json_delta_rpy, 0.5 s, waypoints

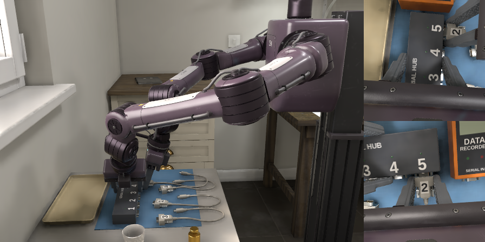R 521 174 20, 32 4 -95, 14 -99 0, 30. L 559 242 36, 11 -52 -85, -99 -16 -3, 60. Base. Camera 314 1088 505, 9 -95 -29, -100 -9 -1

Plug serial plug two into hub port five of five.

{"right": {"position": {"x": 12.5, "y": 1.6, "z": -0.4}, "rotation": {"roll": 0.0, "pitch": -1.0, "yaw": 0.3}, "grip": 0.00}, "left": {"position": {"x": -11.2, "y": -3.1, "z": -4.0}, "rotation": {"roll": -0.5, "pitch": 1.8, "yaw": -1.8}, "grip": 0.45}, "base": {"forward": -0.2, "left": -0.4, "turn_left": 0.0}}
